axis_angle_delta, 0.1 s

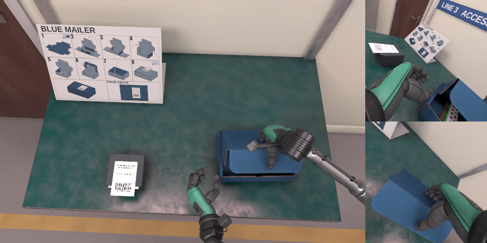R 576 -3 953, -23 0 -97, 97 -2 -23, 85, tips 14 -4 124, 21 96 125, 4 96 125, -12 91 121, -28 93 108. L 520 173 921, 78 -49 -39, -54 -84 -2, 24, tips 15 -28 124, 22 -67 125, 4 -68 125, -13 -65 121, -28 -68 109. Base. Camera 297 270 1848, 40 -2 -91, -6 -100 0

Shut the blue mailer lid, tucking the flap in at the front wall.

right position: 0.0 0.0 -0.3; gripper: 8.1; thumb: 0.0 0.5 0.1; index: 0.0 -0.1 0.1; middle: 0.0 -0.2 0.1; ring: 0.0 0.0 0.0; little: 0.0 -0.1 0.1
left position: 0.2 6.4 1.1; rotation: 0.74 0.53 -0.41 14.8; gripper: 2.7; thumb: 0.0 0.2 0.1; index: -0.1 -0.1 0.0; middle: 0.0 0.0 0.1; ring: 0.0 -0.2 0.0; little: 0.0 -0.1 0.0
base: 0.0 0.0 0.0
